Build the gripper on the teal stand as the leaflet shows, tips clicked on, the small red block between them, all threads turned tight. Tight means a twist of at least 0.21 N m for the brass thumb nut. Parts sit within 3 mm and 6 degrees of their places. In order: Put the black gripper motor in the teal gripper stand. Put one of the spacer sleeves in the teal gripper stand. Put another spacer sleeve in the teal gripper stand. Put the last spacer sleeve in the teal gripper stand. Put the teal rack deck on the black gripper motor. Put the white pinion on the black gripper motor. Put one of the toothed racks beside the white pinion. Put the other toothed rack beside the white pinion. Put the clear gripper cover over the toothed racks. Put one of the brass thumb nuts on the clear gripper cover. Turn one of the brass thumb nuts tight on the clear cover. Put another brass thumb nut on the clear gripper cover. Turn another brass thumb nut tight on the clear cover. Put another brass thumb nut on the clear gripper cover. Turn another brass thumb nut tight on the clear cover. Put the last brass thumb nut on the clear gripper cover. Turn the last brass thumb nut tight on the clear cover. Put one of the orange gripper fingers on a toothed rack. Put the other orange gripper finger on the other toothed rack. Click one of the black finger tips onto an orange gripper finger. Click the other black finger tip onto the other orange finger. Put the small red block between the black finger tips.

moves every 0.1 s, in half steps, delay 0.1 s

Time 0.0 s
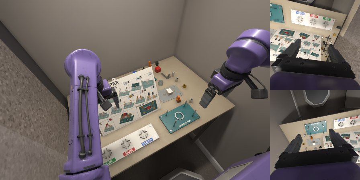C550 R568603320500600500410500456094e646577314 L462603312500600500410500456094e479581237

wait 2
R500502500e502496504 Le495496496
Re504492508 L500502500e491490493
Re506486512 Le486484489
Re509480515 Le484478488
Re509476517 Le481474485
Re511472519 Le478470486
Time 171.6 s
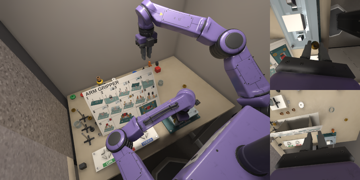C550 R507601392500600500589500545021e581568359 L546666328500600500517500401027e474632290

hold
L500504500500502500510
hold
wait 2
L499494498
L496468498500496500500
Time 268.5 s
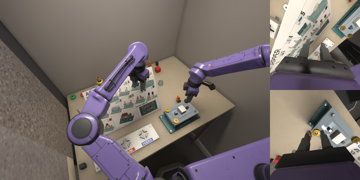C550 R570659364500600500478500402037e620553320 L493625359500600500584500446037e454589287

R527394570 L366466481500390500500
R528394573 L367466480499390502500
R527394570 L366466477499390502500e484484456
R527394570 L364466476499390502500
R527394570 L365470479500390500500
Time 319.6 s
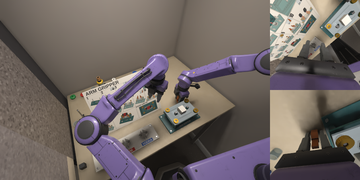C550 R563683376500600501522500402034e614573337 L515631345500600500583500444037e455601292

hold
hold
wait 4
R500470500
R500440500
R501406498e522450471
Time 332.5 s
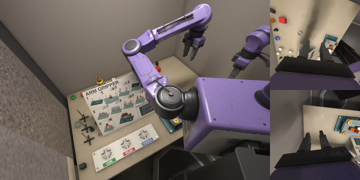C550 R624627374500600500426500433031e665525317 L568611400500600500553500415037e491581376

B477500500
B472500499
B479500498
B492500500
B500500508
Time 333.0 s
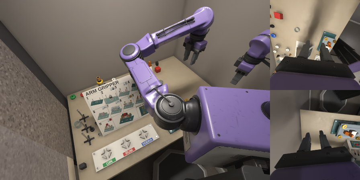C550 R622626363500600501426501433031e663525307 L566611389500600500553501415037e490581367

B501500520
R499504512 B500500531
B500500541
L493492485 B500500549
B500500557
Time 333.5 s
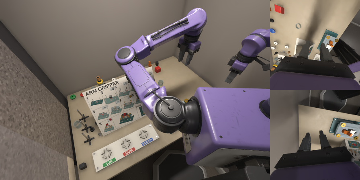C550 R615627368500600500432500427031e661526314 L557612390499600499560500420037e483581359

R499502504 L499502504 B500500564
B500500570
L498502501 B500500575
B500500578
B500500580
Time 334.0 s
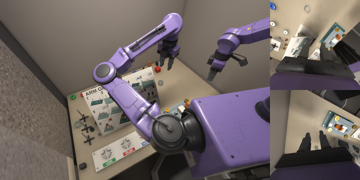C550 R591627374500600500451500413031e648526333 L529612381499600499578500437037e465581333

B500500580
B500500579
B501500577
B501500573
B500500568
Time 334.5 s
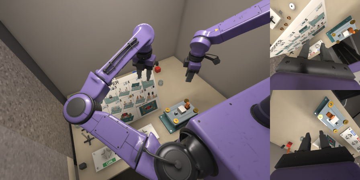C550 R561627373500600500479500402031e628525350 L500612361500600500593500463037e453581296

B500500562
B500500555
B500500546
L503500503 B500500536
B500500526
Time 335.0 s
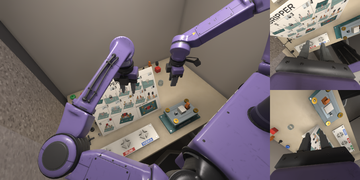C550 R540627366500600500502500400031e610525360 L483611341500600500599500484037e451581268

B500500516
R504500502 L502500503
hold
hold
hold
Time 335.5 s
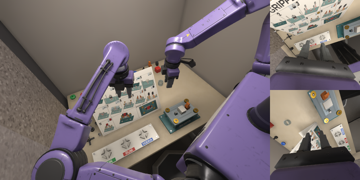C550 R535627364500600500507500400031e605525361 L480612336500600500599500490037e451581261

hold
hold
R495508528500484500500
R491516560500464500500
R488526594500446500500
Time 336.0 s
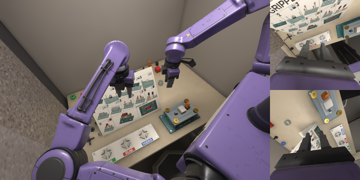C550 R535627365500600500509500400031e605526362 L480612336500600500599500490037e451581262

R484532616500434500500
R482536628500428500500
R482536630502424499500
R484536629503424500500
R484538629503424500500
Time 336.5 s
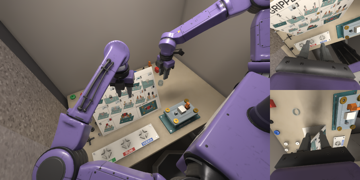C550 R532633388500600499553499415031e603535376 L480612337500600500599500490037e451581262

R482542628501426502500
R482548628501426502500
R482550628501428502500
R482552628503426500500
R481552626504426499500
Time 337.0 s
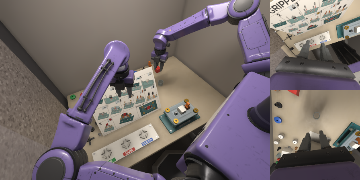C550 R528642415500600499589500455031e598550388 L480612336500600500599500490037e451581262

R481552626507426500500
R481550626517428500500
R480548624528432502500
R481544619538436505500
R479538613541440510500
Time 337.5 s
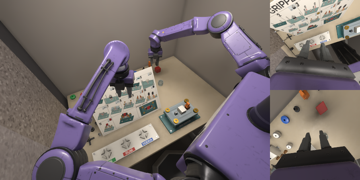C550 R525654442500600507600500506031e589567394 L480612337500600500599500490037e451581262

R479536608544442513500e498540511
R476534605543444516500
R477530595540448518500
R478526584534454520500
R480520565527462518500
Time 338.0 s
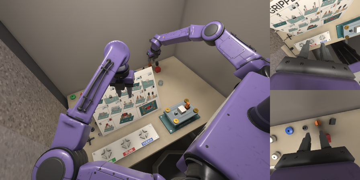C550 R521662465484593532588500547031e588577397 L480612336500600500599500490037e451581262

R486514546519474513500
R491506529511484509500
hold
hold
hold
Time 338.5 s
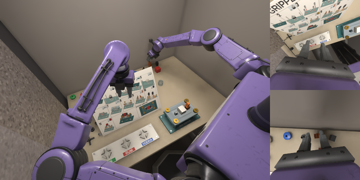C550 R518665475469587539578500563031e590585399 L480612336500600500599500490037e451581262

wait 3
R499498498
hold
R499498498
hold
hold
R499524498500502500500
R499546498
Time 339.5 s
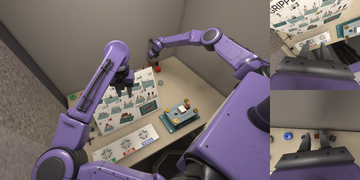C550 R518665474469587539578500563031e590585399 L480612336500600500599500490037e451581262

R500558497500502500500
R502552499
R500534500
hold
hold
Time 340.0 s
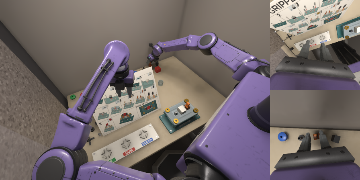C550 R518674474469587539578500562031e588591398 L480612337500600500599500490037e451581262

R502500499500500500468
hold
hold
hold
hold
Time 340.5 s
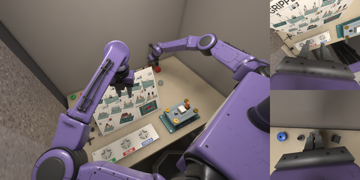C550 R518675474469587539578500562009e588591398 L480612336500600500599500490037e451581262

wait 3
R502468489498494497500
R504438475494486495500
R511412446488468486500
R519408413479450478500
R526418388475436469500
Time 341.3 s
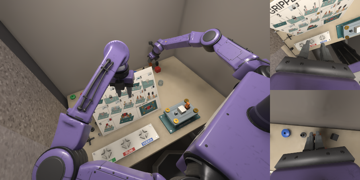C550 R519667471469589535574499568009e592584399 L480612337500600499599500490037e451581262

R530432376475428464500
R532446372476424459500
R535452373479420456500e502438482
R536454371486418456500e499436478
R538452370492418461500e507432475
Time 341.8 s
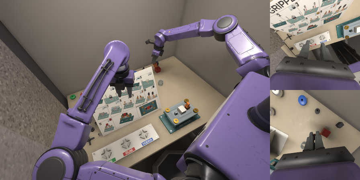C550 R525653446483598507531498595009e599570398 L480612337500600499599500490037e451581262

R537452369498416472500e528434478
R536452367498414484500e545438478
R533456366500412493500
R533464366498410497500
R533476364499408498500
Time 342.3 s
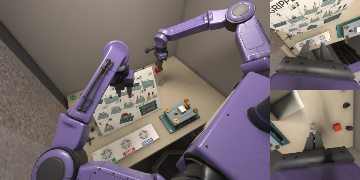C550 R532643419500600501470499595009e606556393 L480612336500600500599500490037e451581262

R532486362499408498500
R533492359497408500500
R530494359496408501500
R530496359485410506500
R529496362473412510500
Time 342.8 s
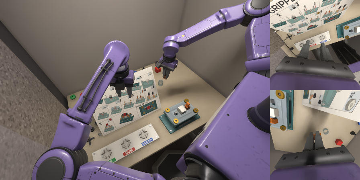C550 R539640390499600500417499556009e616551390 L480612336500600500599500490037e451581262

R529496364463416509500
R530494369456418507500
R531494370452420502500
R532492372450422496500
R533494381455428492500e452514512
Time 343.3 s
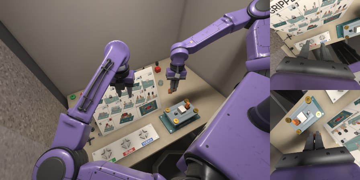C550 R545639361501597475400501498009e621556393 L480612336500600500599500490037e451581262

R529498396461438491500
R523510425473454492500
R514522454483472493500
R507522478490486497500
hold
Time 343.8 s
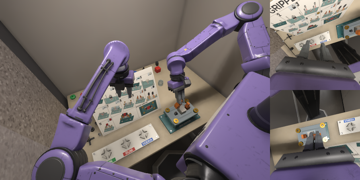C550 R550640342521588457409501458009e610559395 L480612336500600500599500490037e451581262

hold
hold
hold
hold
hold
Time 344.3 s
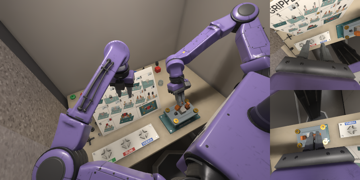C550 R551642341522587455410500456009e609560395 L480612336500600500599500490037e451581262

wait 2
R503522500
R503542500
R503552500
R500546500
R500536500
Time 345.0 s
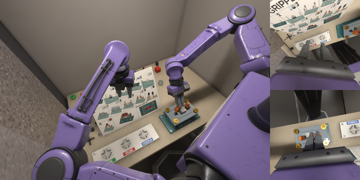C550 R551647341523587455410500455009e607562396 L480612336500600500599500490037e451581262

R500528500
R500516500
hold
hold
hold
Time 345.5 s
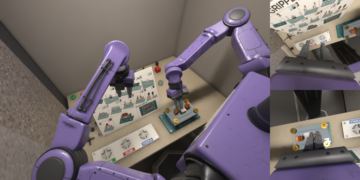C550 R551653341522587455410500456009e605564397 L480612336500600500599500490037e451581262

R500508500
R500516500
R500518500
R500516500
R500510500
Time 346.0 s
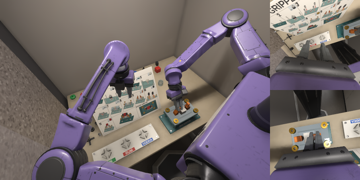C550 R551655341522587455410500456009e604565397 L480612336500600500599500490037e451581262

hold
hold
R500502500500500500510
hold
R500496500
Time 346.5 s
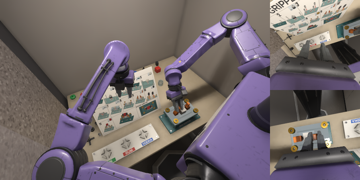C550 R551656341522587455410500456019e604566397 L480612336500600500599500490037e451581262

R500466500
R499438506503500500500
R496438540508502504500
R494460578515504507500e545468488
R488490611521506509500
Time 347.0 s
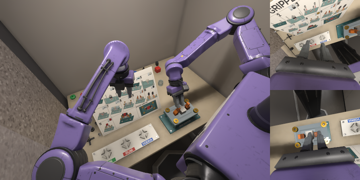C550 R550648344521588458410500456019e608563397 L480612336500600500599500490037e451581262

R486512630525506512523
R485524638528506512500
R484528641528506512500
R484528641530506511500
R484528641530506511500
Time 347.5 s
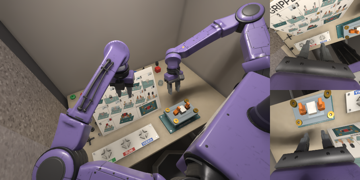C550 R548651372511596473408500460042e616560395 L480612336500600500599500490037e451581262

R484528641530506511500
R486530642530506511500
R486530642530506511500
R486528642530506511500
R486526642530506511500
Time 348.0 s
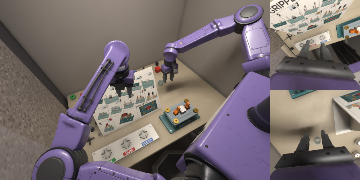C550 R544657401503600493406500465042e617562396 L480612336500600500599500490037e451581262

R486528642531506510500
R486528642531506510500
R486526642531506510500
R486526642531506510500
R486524642531506510500
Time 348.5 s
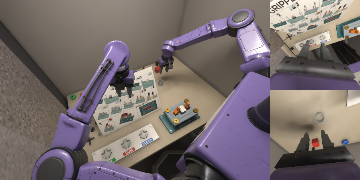C550 R541662431496599514405500469042e613567398 L480612336500600500599500490037e451581262

R486524640531506510500
R486524640531506510500
R486524640531506510500
R486524640530506508500
R486522630529506509500
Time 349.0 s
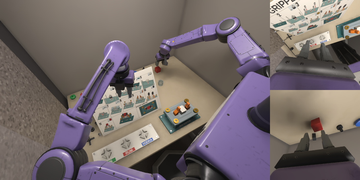C550 R539667461491593534403500474042e606575400 L480612336500600500599500490037e451581262

R489522616526506506500
R492522586521504505500
R494524558515502504500
R496518530
hold
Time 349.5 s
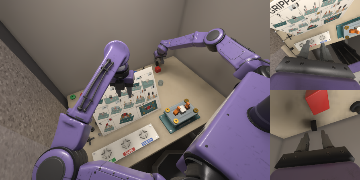C550 R537672481489587548403500477042e596587400 L480612336500600500599500490037e451581262

hold
hold
hold
R498522501
R498542501500498500500
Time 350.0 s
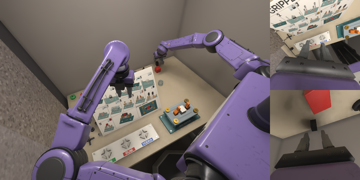C550 R537673482489586549403500477042e595588400 L480612336500600500599500490037e451581262

R498552501
R498546501
R500530500
hold
hold
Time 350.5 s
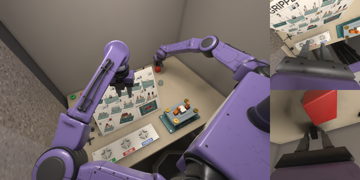C550 R536682482488587549403500476042e592595399 L480612337500600500599500490037e451581262

R500500500500500500460
R500500500500500500460
R500500500500500500473
hold
hold
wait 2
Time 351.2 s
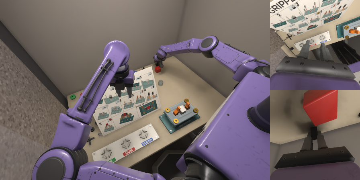C550 R536682482488586549403500476020e592595399 L480612336500600500599500490037e451581262

hold
R503474483494510499500
R505446462488522496500
R510424431476540497500
R515422404469554498500e512408496
R518436380461568501500
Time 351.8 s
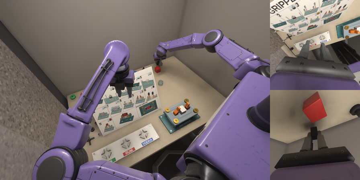C550 R537673475495590543400499490020e594588400 L480612337500600499599500490037e451581262

R517452368456576504500
R517464361454580508500
R513468359455582512500
R512468357461582518500
R509468357468584518500
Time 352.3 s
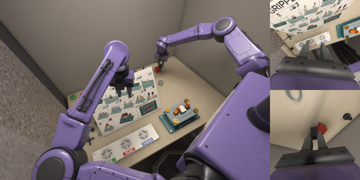C550 R540664447505599513411499545020e600573399 L480612337500600499599500490037e451581262

R510466358480584514500
R511466360489584508500
R511466363495584503500
R511466363496586501500
R512466364497586500500
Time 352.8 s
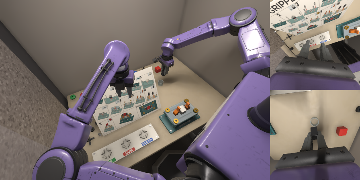C550 R542657418500600502453499588020e614565397 L480612336500600500599500490037e451581262

R513468363497586500500
R513468363499584498500
R516468364500584493500
R516466364496584481500e475460481
R519466364492584471500e456462482
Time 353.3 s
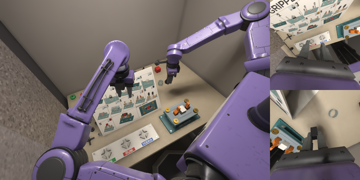C550 R545650390502600500513499599020e619558394 L480612336500600499599500490037e451581262

R518466362485584464500e446472486
R519466361479582463500e453486492
R518468362473580462500
R517468365471576466500
R513470380470570472500
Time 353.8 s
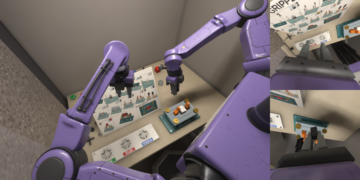C550 R549643361522596481566500575020e610553391 L480612336500600500599500490037e451581262

R509472395472560478500
R505478421477546485500
R504484443483532490500
R501490467489518495500
hold
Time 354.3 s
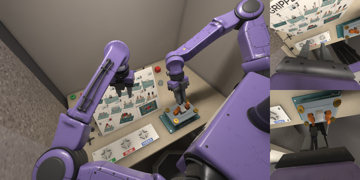C550 R550638342523588458589499546020e609556393 L480612336500600500599500490037e451581262

R501498494497504500500
hold
hold
hold
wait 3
R500524500
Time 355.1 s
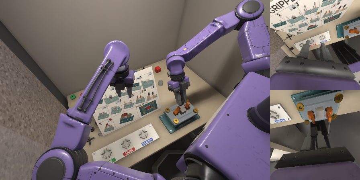C550 R551638341522587456590500544020e610556394 L480612336500600500599500490037e451581262

R502546499
R502554499
R502546499
R502536499
R502530499
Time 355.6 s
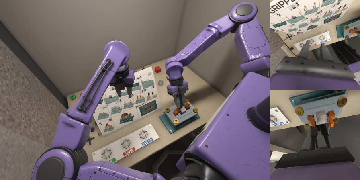C550 R551646341522587455590500544020e607559395 L480612336500600500599500490037e451581262

R500520500
hold
hold
hold
R500514500
R500528500
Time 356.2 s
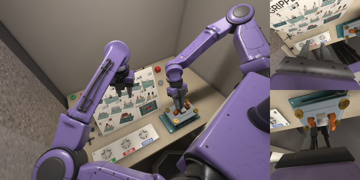C550 R551649341522587455590500544020e606561395 L480612336500600500599500490037e451581262

R498536501
R498534501
R500530500
hold
hold
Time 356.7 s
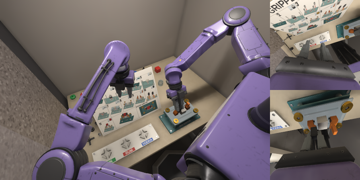C550 R551654341522587455590500544020e603563396 L480611336500600500599500490037e451581262

hold
hold
Le502488499
Le504464488
Le507444483
Le512432482
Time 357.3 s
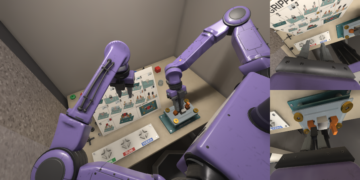C550 R551654341522587455590500544020e604563396 L480612336500600499599500490037e452579261

Le515428480
Le521424481
Le524424483
Le528426485
Le525442490
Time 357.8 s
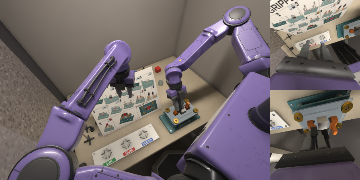C550 R551654341522587455590500544020e604563396 L480612336500600499599500490037e455564257

hold
hold
hold
hold
R498508501 L485514489500466500500
